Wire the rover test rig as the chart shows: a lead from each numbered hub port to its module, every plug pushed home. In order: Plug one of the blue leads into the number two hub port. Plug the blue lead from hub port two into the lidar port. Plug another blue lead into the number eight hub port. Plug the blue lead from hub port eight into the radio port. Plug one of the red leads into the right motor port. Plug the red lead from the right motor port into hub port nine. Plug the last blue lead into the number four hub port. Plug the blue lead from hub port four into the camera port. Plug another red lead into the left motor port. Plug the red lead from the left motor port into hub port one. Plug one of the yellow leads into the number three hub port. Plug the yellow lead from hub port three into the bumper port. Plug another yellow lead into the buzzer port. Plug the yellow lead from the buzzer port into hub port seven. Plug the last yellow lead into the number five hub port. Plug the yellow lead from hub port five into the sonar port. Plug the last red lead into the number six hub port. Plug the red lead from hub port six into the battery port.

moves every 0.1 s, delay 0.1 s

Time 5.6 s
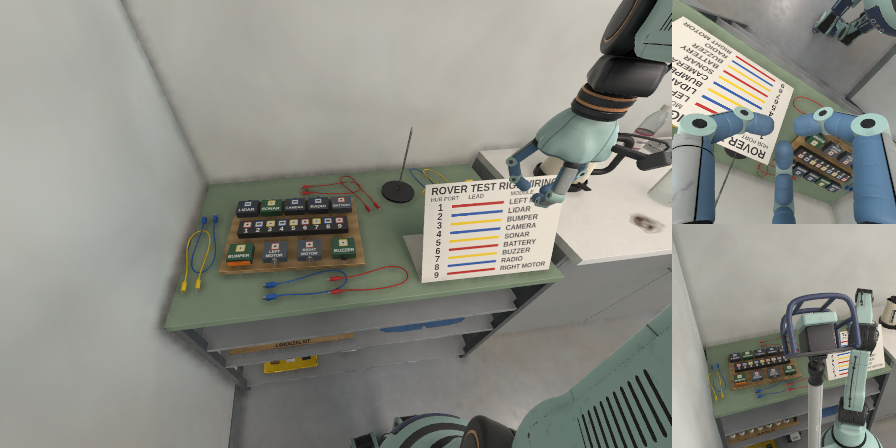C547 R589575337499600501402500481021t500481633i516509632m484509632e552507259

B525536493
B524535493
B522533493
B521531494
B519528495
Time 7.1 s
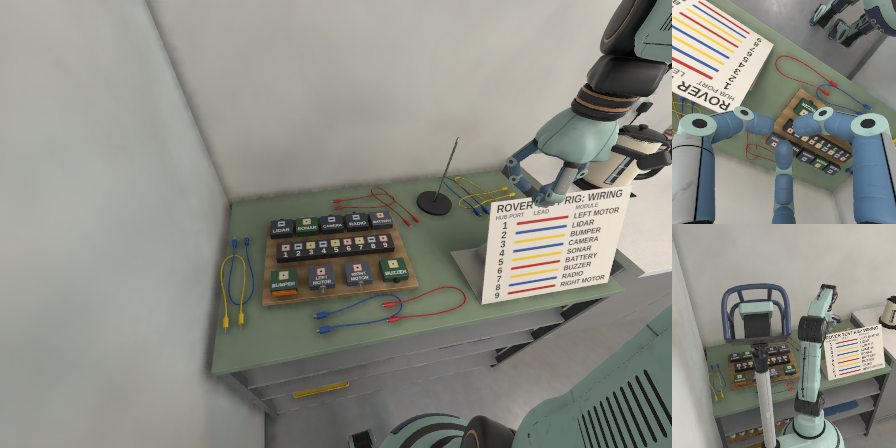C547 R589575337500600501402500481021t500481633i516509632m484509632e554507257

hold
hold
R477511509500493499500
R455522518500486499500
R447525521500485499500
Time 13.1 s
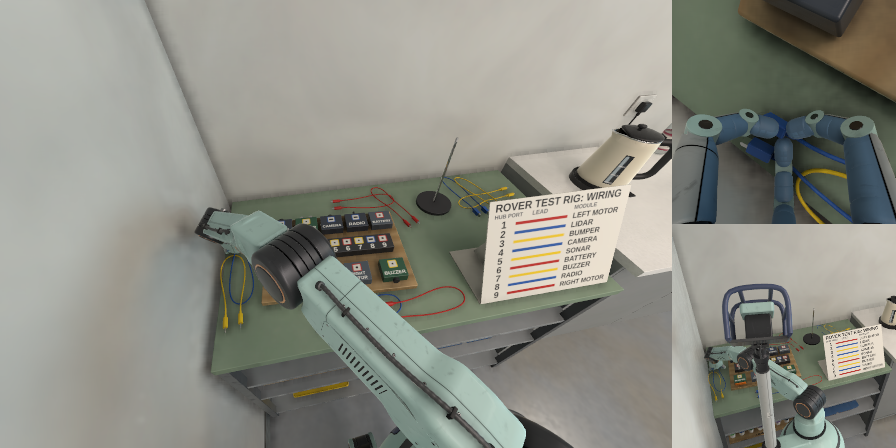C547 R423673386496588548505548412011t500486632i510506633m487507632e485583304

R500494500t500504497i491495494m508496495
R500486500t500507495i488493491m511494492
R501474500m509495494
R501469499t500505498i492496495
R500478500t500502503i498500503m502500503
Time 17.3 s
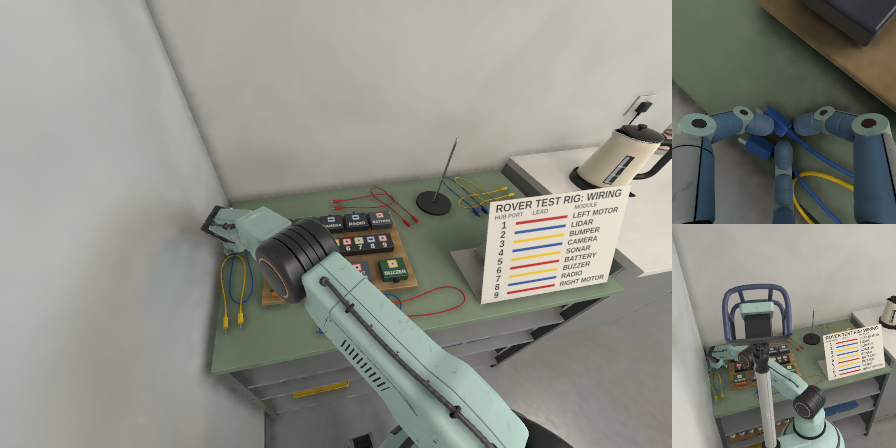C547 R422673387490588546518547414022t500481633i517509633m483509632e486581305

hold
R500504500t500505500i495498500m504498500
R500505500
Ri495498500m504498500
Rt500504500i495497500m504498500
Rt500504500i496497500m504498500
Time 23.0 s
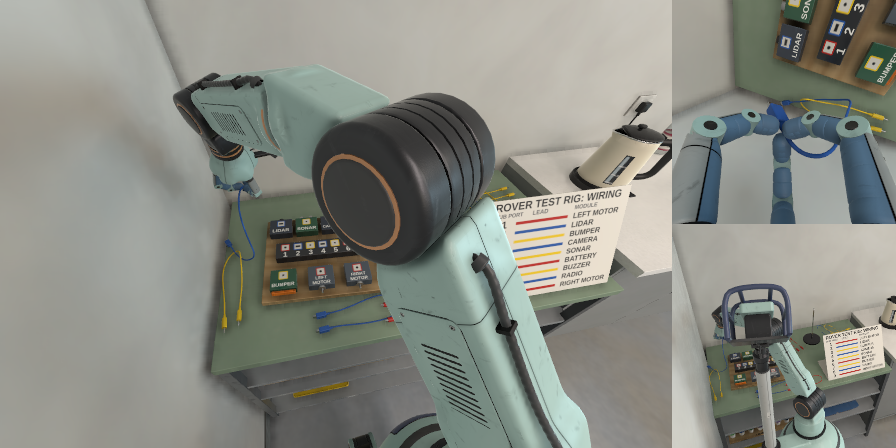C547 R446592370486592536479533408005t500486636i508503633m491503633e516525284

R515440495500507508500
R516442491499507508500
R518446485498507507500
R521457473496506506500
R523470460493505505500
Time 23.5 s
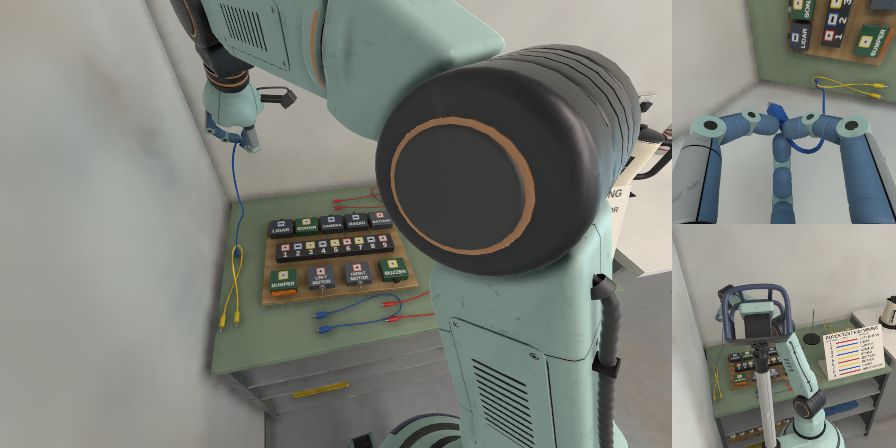C547 R454561364477590537463527411005t500486636i508503633m491503633e527516275

R523488451491503503500
R521503446490502501500
R519514446489501500500
R518520447488501499500
R518525448487502499500
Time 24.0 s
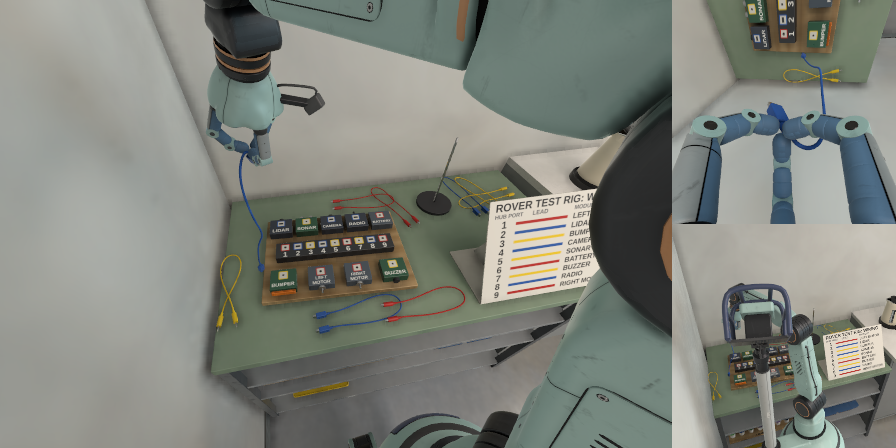C547 R465558339475594525457512410005t500486636i508503633m491503633e540509261

R516530456486504500500
R509538485485511502500
R500544518485517503500
R493543540487519503500
R491536548491518503500
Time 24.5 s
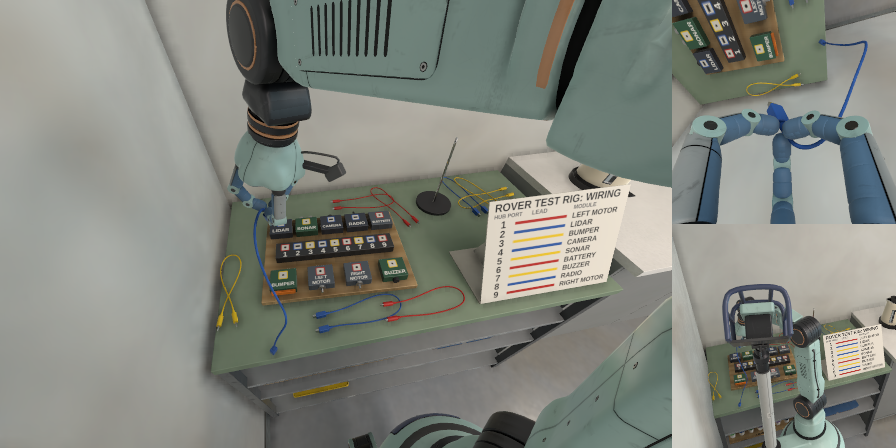C547 R471579328474596503440487421005t500486636i508503633m491503633e541509262

R492536550493518504500
R493537548494517504500
R495540544494516504500
R497545541493516504500
R500550537493516503500
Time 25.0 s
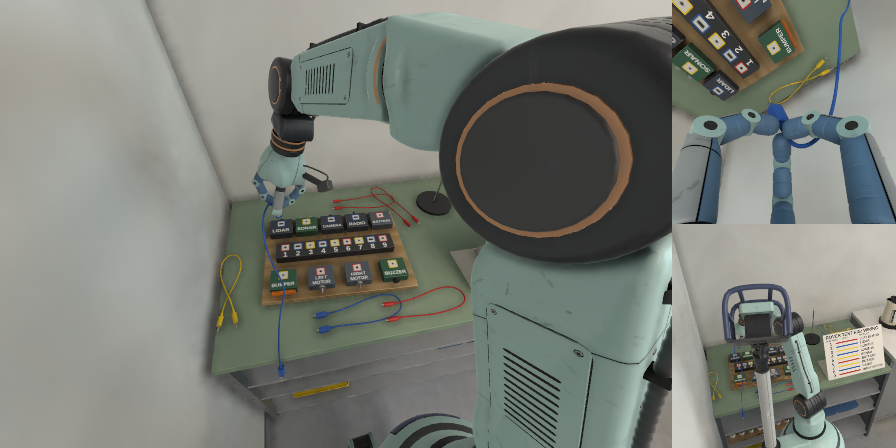C547 R467597352468595499421473444005t500486636i508503633m491503633e531517280

R502552534494515503500
R502554530494515503500
R503554528494515502500
R503554527494515502500
R504554525495514503500
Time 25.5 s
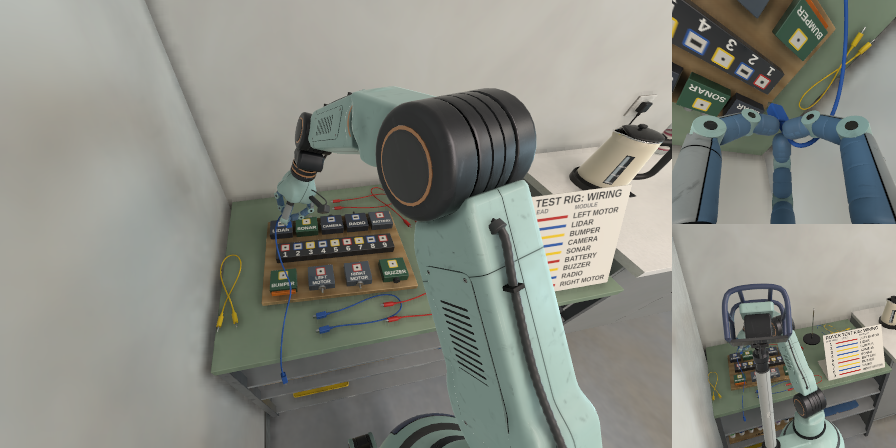C547 R468628371463593495410463477005t500486636i508503633m491503633e525537304

R503543515497508502500
R501531505
R499521499
R500515498
R500508500
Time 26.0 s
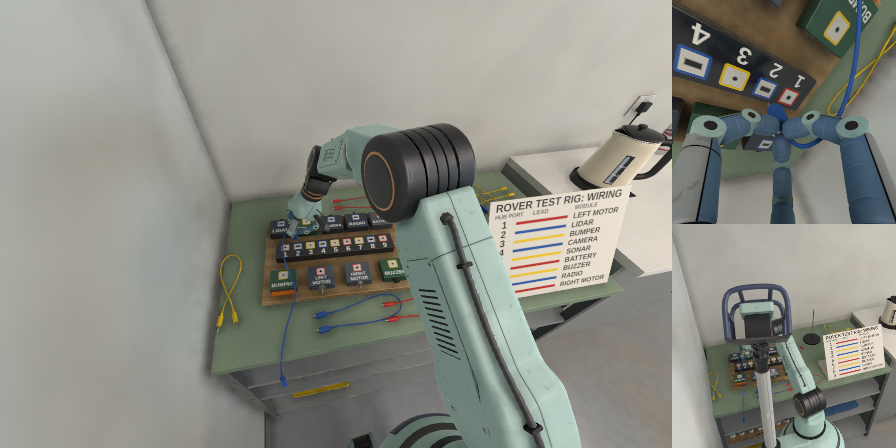C547 R468646377460591495409460488005t500486636i508503633m491503633e524545311

hold
hold
hold
hold
hold
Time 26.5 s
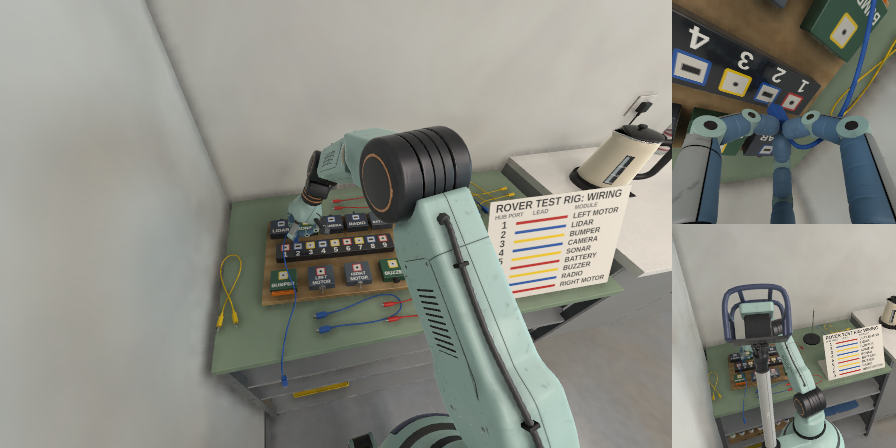C547 R468649377460592495409460487005t500486636i508503633m491503633e523546312

hold
hold
hold
hold
hold
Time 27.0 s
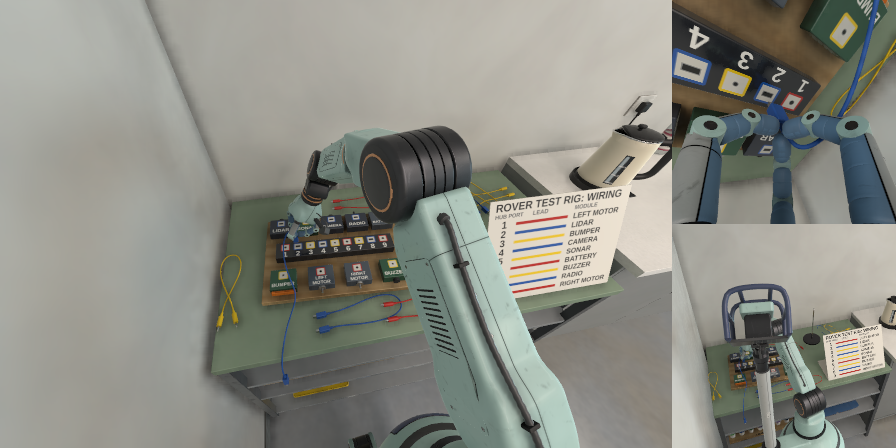C547 R468648377460592495409460487005t500486636i508503633m491503633e523546311

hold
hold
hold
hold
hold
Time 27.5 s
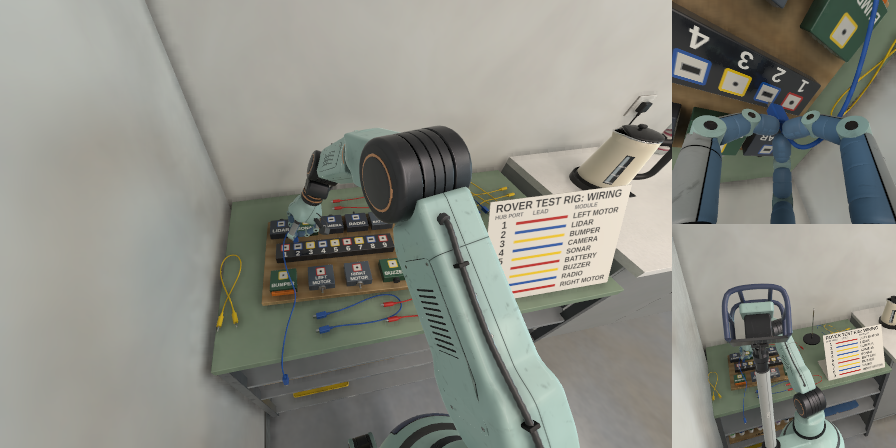C547 R468648377460592495409460487005t500486636i508503633m491503633e523546311

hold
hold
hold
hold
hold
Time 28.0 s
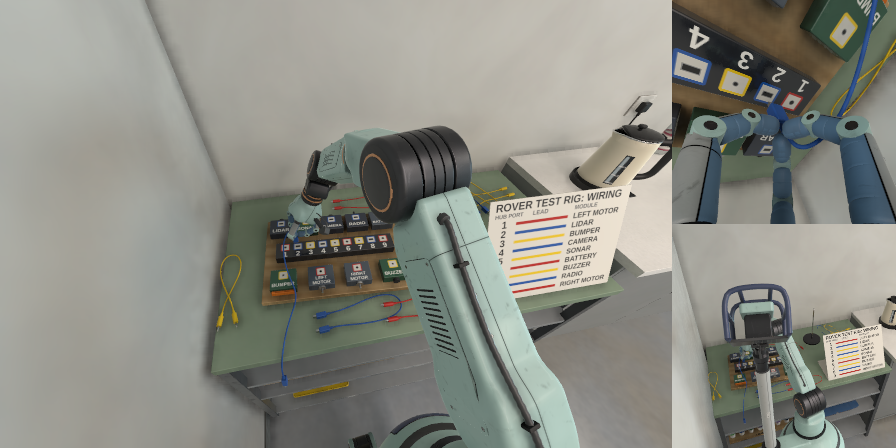C547 R468648377460592495409460487005t500486636i508503633m491503633e523546311

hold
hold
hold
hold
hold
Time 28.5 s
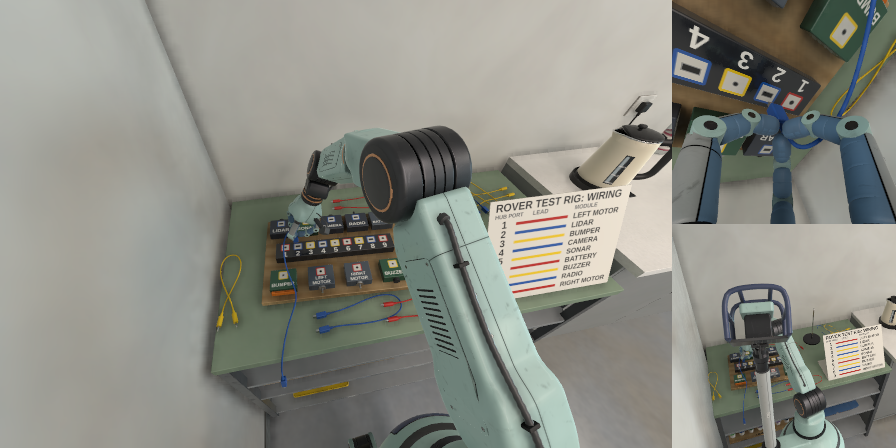C547 R468648377460592495409460487005t500486636i508503633m491503633e523546311

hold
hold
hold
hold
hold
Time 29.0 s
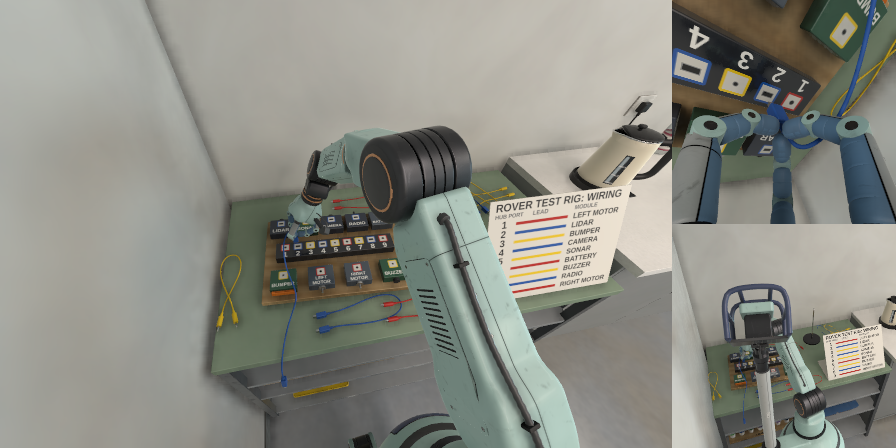C547 R468648377460592495409460487005t500486636i508503633m491503633e523546311

R501505499501501500500
R502509497502501500500
R502507498
hold
hold
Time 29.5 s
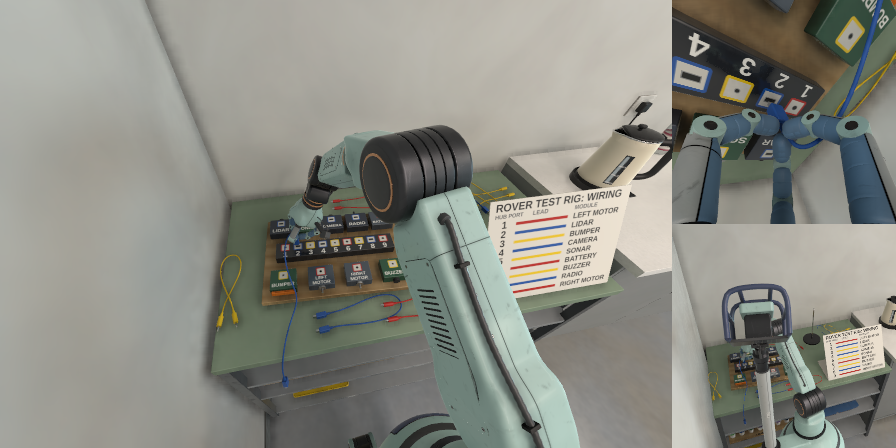C547 R469651376460592497409460487005t500486636i508503633m491503633e523546311

hold
hold
hold
hold
hold
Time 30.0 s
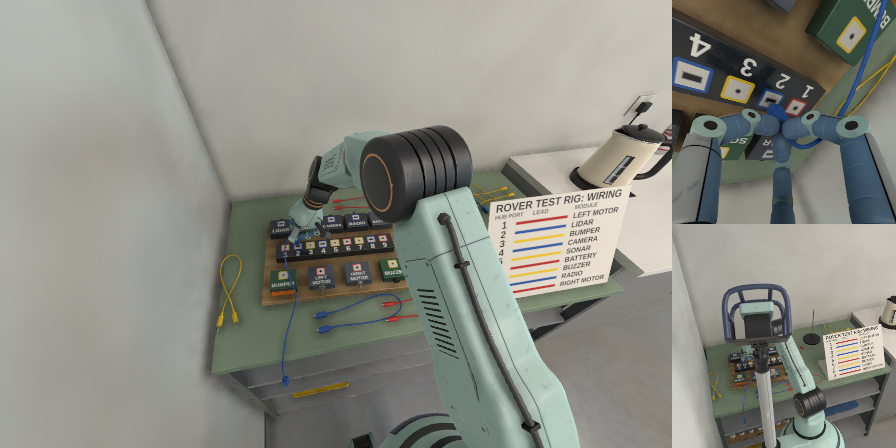C547 R469651376460592497409460487005t500486636i508503633m491503633e523545311

hold
R500501499501500500500
R500503499502501501500
R500504500
R500505500
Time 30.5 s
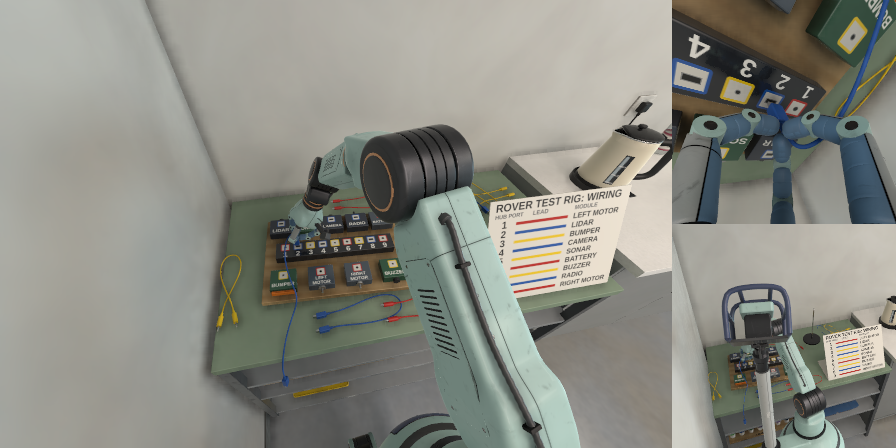C547 R469652376460591499409460487005t500486636i508503633m491503633e523545311

R500505500
R500506500
hold
hold
hold
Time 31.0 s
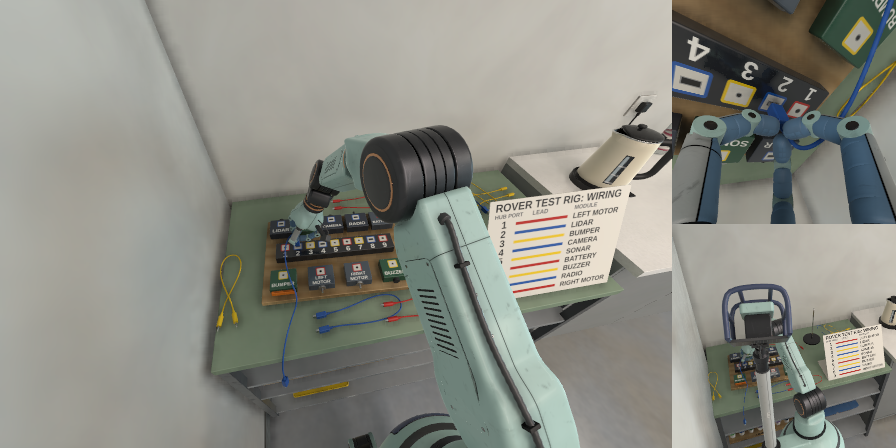C547 R469653376459591499409459487005t500487635i508503632m491503633e523545312

hold
R499505500500500499500
R499507500500500498500
R499508500500500497500
R500510500500500496500
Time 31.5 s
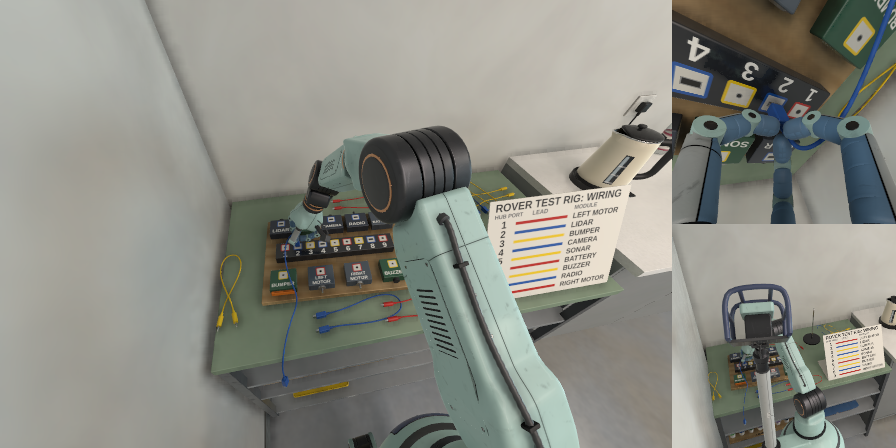C547 R469653376460592500409461487006t500487635i508504632m491504632e523546312

R500510500500500496500t500500501
R500511500500500497500t500501500i495498497m505498497
R499511500500500497500m505498498
R499511500500500497500t500503499m505499498
Rt500504498
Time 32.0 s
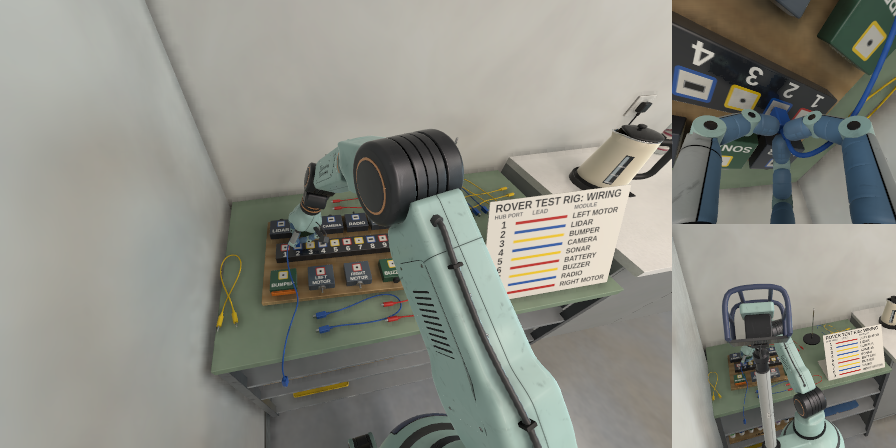C547 R469656376466594500407466487007t500486636i508504631m490503632e521547312

hold
R500507500499500499500
hold
hold
hold
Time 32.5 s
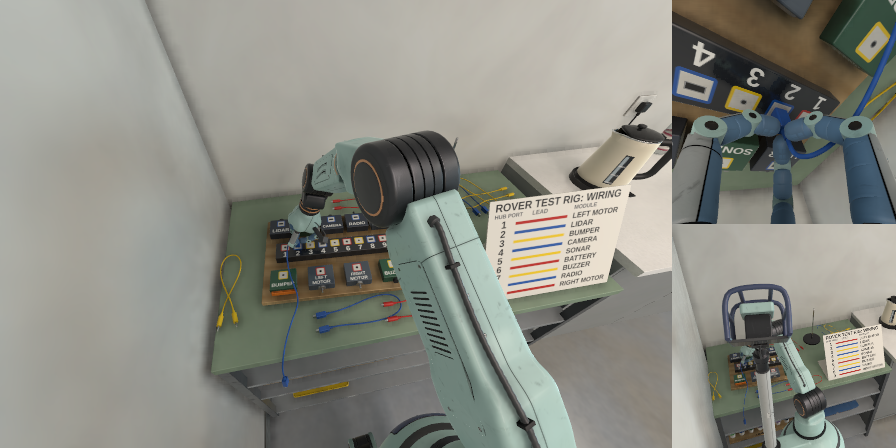C547 R469656376467595500406468487006t500487636i508505631m490504632e521547312

R499502500t500497497i506503502m496504501
R499499500t500489498i513507502m490508501
R499499500t500488498i515508502m488510501
R500498500t500493499i509506501m492506501
R501497500t500499499i502501500m498501500
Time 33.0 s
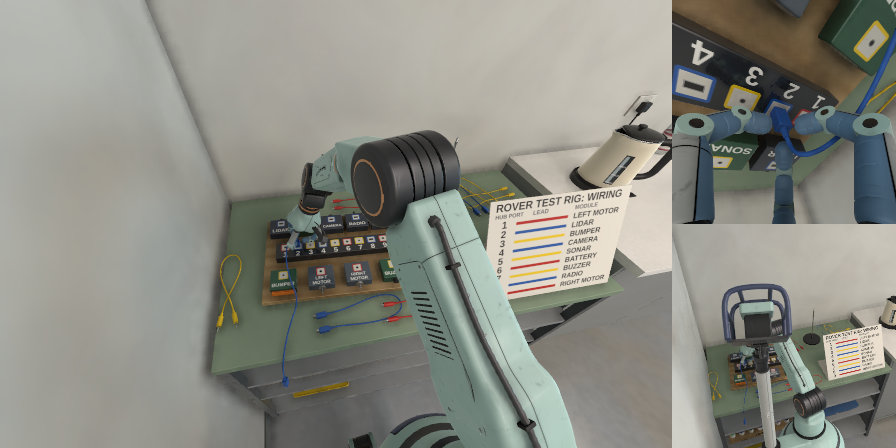C547 R469656376468595500406468487029t500477633i519511633m481511633e521547311

R501495500i498499500
R501489500t500502500
R503482500t500501500m501499500
R508473501
R511469501
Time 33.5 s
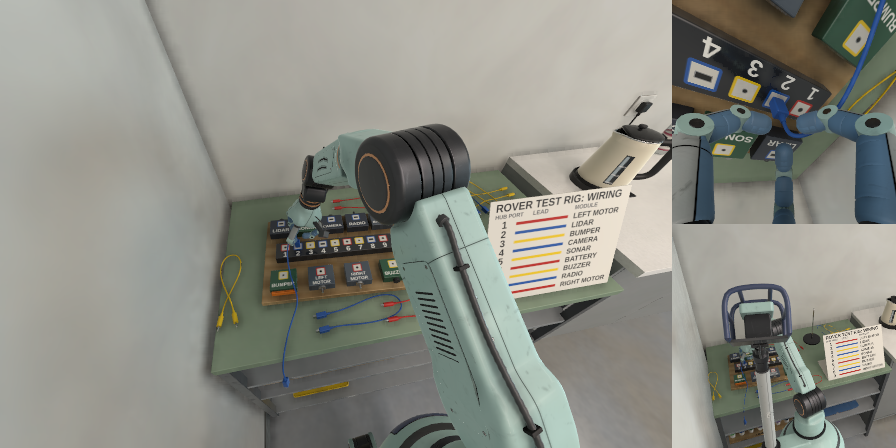C547 R471649376468595500406468487028t500478633i519511633m481511633e522544310

R508479501
hold
hold
hold
hold
